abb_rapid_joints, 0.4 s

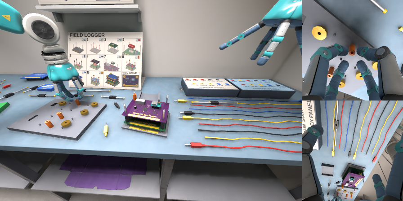R joints 80 71 -73 99 -77 82 80, 469 -302 205, -1 13 -99, -81 58 9, 116, tips 0 -65 123, 95 0 110, 0 65 123, -96 0 108. L joints 79 57 -95 87 -86 65 30, 502 302 57, 0 1 -100, 97 -25 0, 24, tips 0 18 123, 19 0 123, 0 -19 123, -19 0 124. Torso joints 506. Base. Head 0 34. Camera 165 0 268, 82 0 -57, 0 -100 0
T_ROB_R: MoveAbsJ [79.9,71.3,-73.5,99.4,-76.7,81.9,80.2], vmax, fine, tool0;
T_ROB_R: g_MoveTo 116.4;
T_ROB_R: Set_thumb [0.0,-64.7,123.3];
T_ROB_R: Set_index [94.7,0.0,110.0];
T_ROB_R: Set_middle [0.0,65.0,123.3];
T_ROB_R: Set_ring [-96.4,0.0,108.4];
T_ROB_L: MoveAbsJ [79.2,57.2,-94.8,87.2,-86.0,65.4,30.0], vmax, fine, tool0;
T_ROB_L: g_MoveTo 23.6;
T_ROB_L: Set_thumb [0.0,18.3,123.1];
T_ROB_L: Set_index [18.5,0.0,123.2];
T_ROB_L: Set_middle [0.0,-18.7,123.5];
T_ROB_L: Set_ring [-18.9,0.0,123.7];
Set_torso [505.9];
Set_base [0.0,0.0,0.0];
Set_head [0.1,34.4];

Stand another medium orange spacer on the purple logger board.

T_ROB_R: g_MoveTo 115.9;
T_ROB_R: Set_thumb [0.0,-64.9,123.2];
T_ROB_R: Set_index [96.8,0.0,107.9];
T_ROB_R: Set_middle [0.0,65.4,123.1];
T_ROB_R: Set_ring [-96.5,0.0,108.6];
T_ROB_L: MoveAbsJ [77.4,55.9,-95.2,85.7,-87.2,63.6,30.0], vmax, fine, tool0;
T_ROB_L: g_MoveTo 23.8;
T_ROB_L: Set_thumb [0.0,18.4,123.1];
T_ROB_L: Set_index [18.6,0.0,123.2];
T_ROB_L: Set_middle [0.0,-18.9,123.5];
T_ROB_L: Set_ring [-19.0,0.0,123.6];
